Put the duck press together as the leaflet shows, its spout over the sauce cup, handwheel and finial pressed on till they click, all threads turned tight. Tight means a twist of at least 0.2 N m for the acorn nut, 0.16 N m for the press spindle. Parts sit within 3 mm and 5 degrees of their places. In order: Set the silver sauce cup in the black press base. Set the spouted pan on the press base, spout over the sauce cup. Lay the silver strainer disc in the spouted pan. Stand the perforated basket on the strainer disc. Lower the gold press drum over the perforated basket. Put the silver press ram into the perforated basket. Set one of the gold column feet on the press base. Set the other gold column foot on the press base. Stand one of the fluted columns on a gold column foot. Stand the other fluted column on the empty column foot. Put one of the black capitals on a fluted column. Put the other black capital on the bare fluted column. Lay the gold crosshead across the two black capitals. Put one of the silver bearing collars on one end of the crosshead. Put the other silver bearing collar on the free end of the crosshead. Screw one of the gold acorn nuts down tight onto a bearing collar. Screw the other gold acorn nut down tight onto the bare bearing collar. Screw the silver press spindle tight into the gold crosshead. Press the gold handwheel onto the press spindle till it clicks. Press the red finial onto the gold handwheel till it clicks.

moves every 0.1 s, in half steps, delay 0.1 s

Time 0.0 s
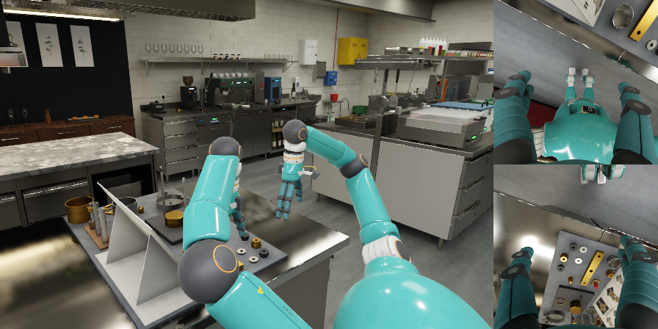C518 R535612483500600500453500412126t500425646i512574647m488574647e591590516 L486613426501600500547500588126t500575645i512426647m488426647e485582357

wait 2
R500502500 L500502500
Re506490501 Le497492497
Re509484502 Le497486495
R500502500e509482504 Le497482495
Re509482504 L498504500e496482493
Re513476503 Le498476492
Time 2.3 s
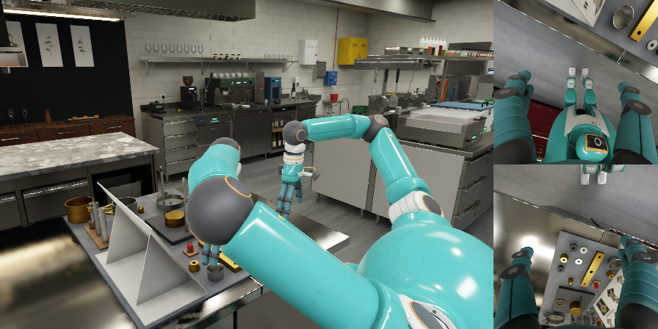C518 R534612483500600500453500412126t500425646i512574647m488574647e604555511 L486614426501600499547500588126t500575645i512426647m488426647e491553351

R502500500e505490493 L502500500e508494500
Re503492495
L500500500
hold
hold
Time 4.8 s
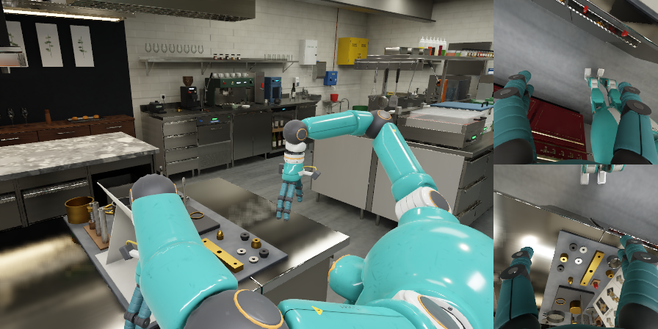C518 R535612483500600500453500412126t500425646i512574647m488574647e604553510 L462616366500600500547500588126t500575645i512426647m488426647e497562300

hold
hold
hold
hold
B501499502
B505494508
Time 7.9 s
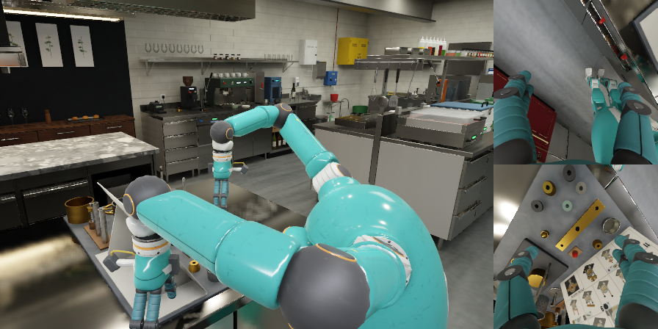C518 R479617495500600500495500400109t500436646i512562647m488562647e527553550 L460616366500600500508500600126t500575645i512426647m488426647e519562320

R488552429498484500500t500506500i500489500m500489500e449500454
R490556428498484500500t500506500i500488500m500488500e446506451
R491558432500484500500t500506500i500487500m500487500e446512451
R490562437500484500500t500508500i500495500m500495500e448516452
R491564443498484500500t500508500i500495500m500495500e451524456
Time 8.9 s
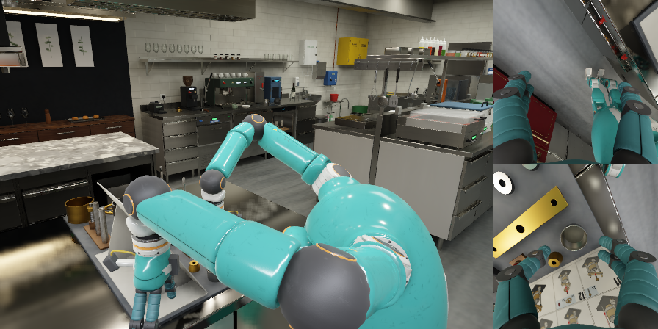C518 R475646468500600500519500402064t500456646i512538646m488538646e505561530 L460616366500600500508500600126t500575645i512426647m488426647e519562320

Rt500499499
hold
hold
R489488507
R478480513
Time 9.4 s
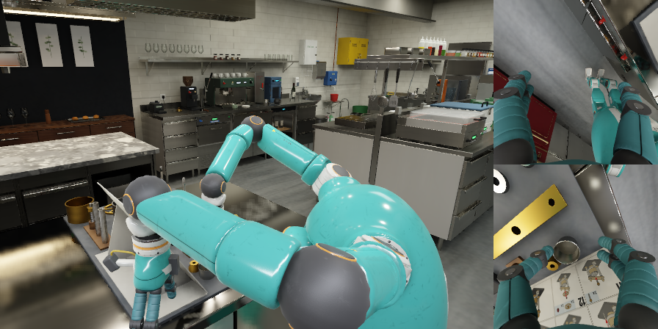C518 R475647468500600500519500402067t500457645i512541646m488541646e505561530 L460616366500600500508500600126t500575645i512426647m488426647e519562320

R467494518500498502500
R464516520
R475528516
R489528507e493508495
R498516500
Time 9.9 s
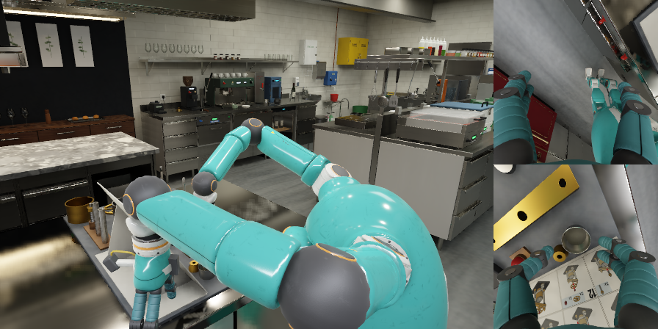C518 R467649473500600500519500402067t500457645i512541646m488541646e503564531 L460616367500600500508500600126t500575645i512426647m488426647e519562320

hold
hold
hold
R500512500
R502522500
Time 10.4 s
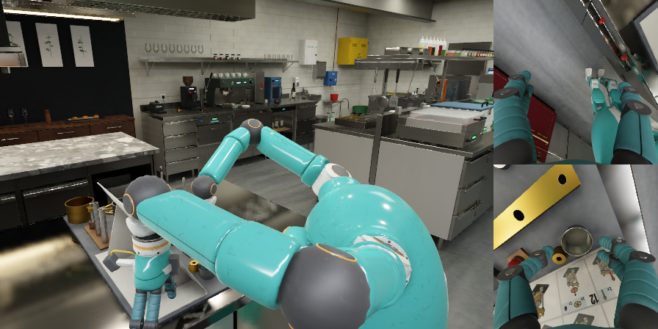C518 R467651473499600500519500402067t500457645i512541646m488541646e503564531 L460616367500600500508500600126t500575645i512426647m488426647e519562320

R502530500
R500530500
R500524500
R500518500
hold
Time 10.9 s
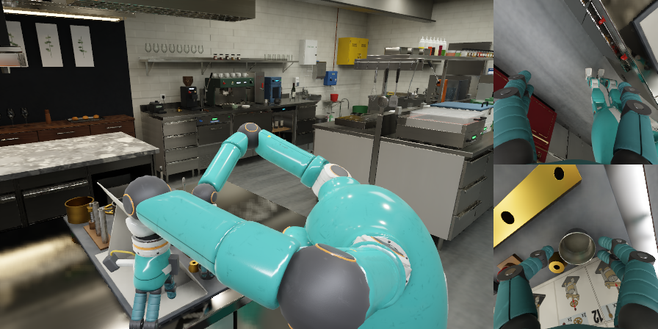C518 R467658473499600500519500402067t500457645i512541646m488541646e501568530 L460616367500600500508500600126t500575645i512426647m488426647e519562320

R500504500
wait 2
Rt500505500i500495500m500495500
hold
Rt500505500i500495500m500495500
Rt500505500i500495500m500495500
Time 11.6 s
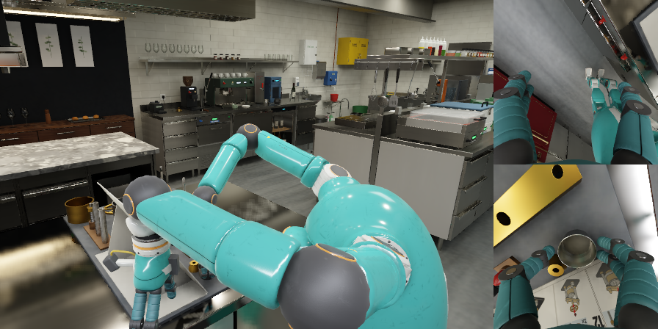C518 R467659473499600500519500402059t500461645i512538646m488538646e501568530 L460616367500600500508500600126t500575645i512426647m488426647e519562320

Rt500505500i500495500m500495500
Rt500505500i500495500m500495500
Rt500504500i500495500m500495500
Rt500504500i500495500m500499500
Rt500503500i500498500m500498500
Rt500509499i500494499m500493499
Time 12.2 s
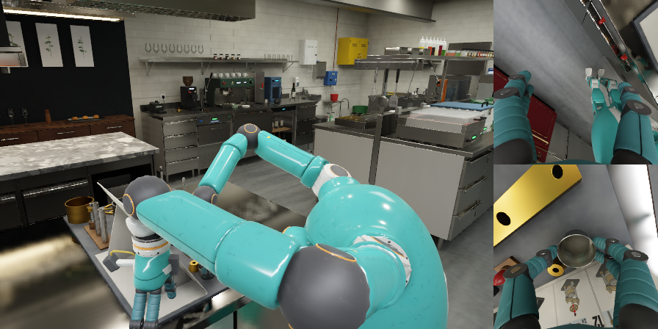C518 R467659473499600500519500402048t500467645i512532647m488532647e501568530 L460616367500600500508500600126t500575645i512426647m488426647e519562320

Rt500515496i500489497m500488497
Rt500516496i500487497m500487497
Rt500517495i500486497m500486497
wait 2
R500486500500502500500
R500472502500504500500
R502462518500514500500
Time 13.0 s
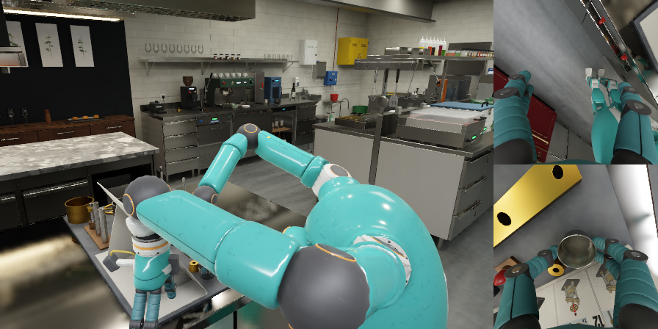C518 R467657473499600500518500402046t500468645i512531646m488532646e502567531 L460616367500600500508500600126t500575645i512426647m488426647e519562320

R505458540500526500500e531472530
R505458567500536500500e543472546
R505466585500538500500e552482558
R505474595500538500500e555490562
R501478598500538500500e554496558
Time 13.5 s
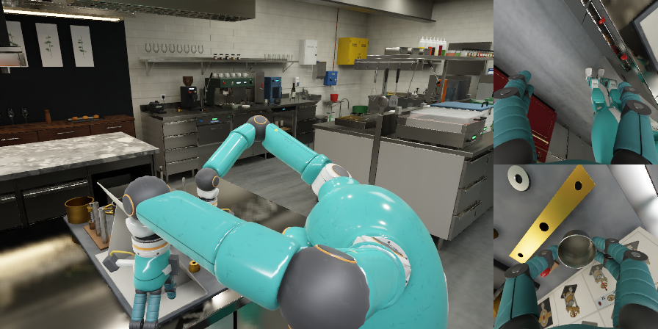C518 R468647488498600500491500400046t500468645i512531646m488532646e514561544 L460616366500600500508500600126t500575645i512426647m488426647e519562320

R500484598502538498500e549504553
R495482597502538500500e549504546
R493486598502540500500e546506541
R493492598500540500500e543506536
R489494597500540500500
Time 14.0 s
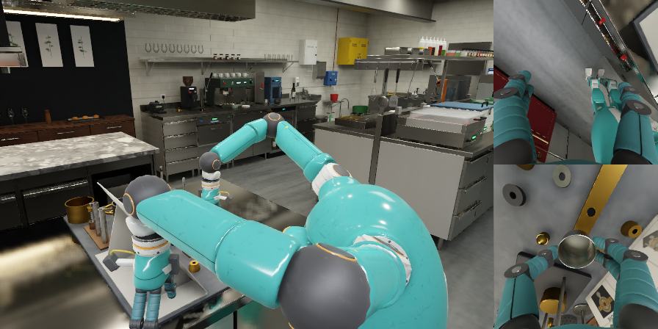C518 R468642518499600500452500412046t500468645i512531646m488532646e527563557 L460616367500600500508500600126t500575645i512426647m488426647e519562320

R483494596502542500500
R478496595502544500500
R476498594502546500500
R471500591500546500500e501506504
R466502587500548500500
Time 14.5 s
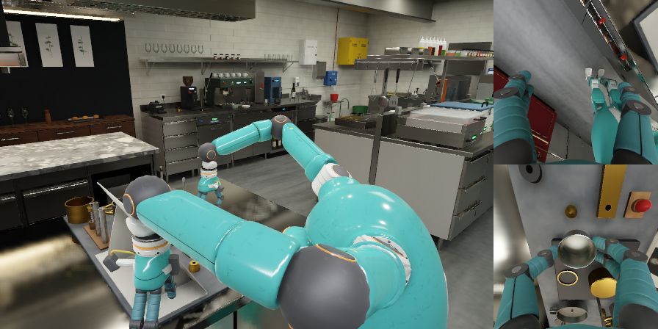C518 R463641541500600500423500436046t500468645i512531646m488532646e532566561 L460616367500600500508500600126t500575645i512426647m488426647e519562320

R459504581502552500500
R455510576502554500500
R453514566502554502500
R455518553502552502500
R461520535500546502500
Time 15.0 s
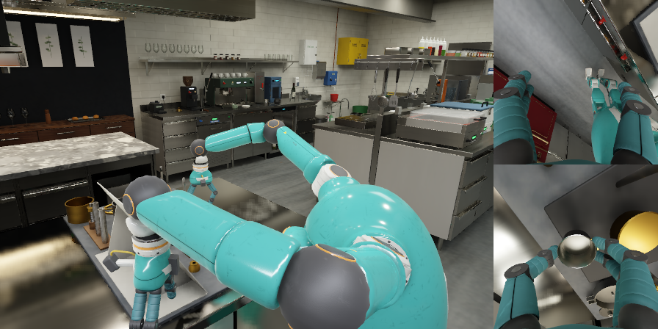C518 R451644561500600500402500480046t500468645i512531646m488532646e522571558 L460616367500600500508500600126t500575645i512426647m488426647e519562320

R470520521500538502500
R482520510500526500500
R493520504500514500500e488504490
R498512502502506502500e495496495
R500502500502502502500e500498500
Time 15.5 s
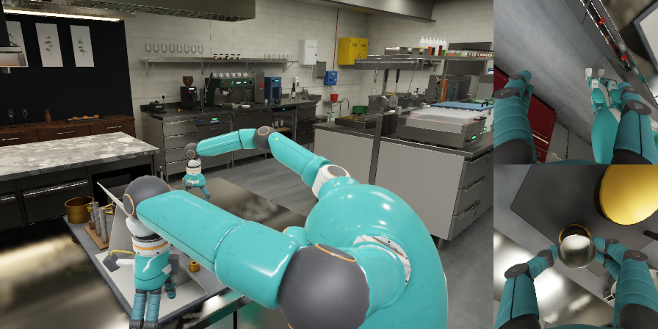C518 R445649566500600500400500507046t500468645i512531646m488532646e517574555 L460616367500600500508500600126t500575645i512426647m488426647e519562320

hold
R500500500
hold
R503500497
R507500496
R505500497
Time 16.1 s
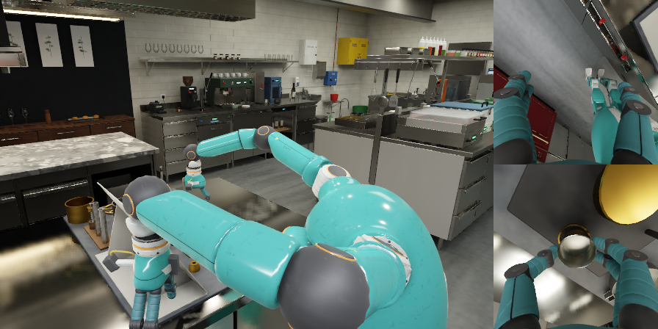C518 R446649565500600501400500507046t500468645i512531646m488532646e518574556 L460616367500600500508500600126t500575645i512426647m488426647e519562320

hold
R500500500
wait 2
R500502500
R500504500
R500506500
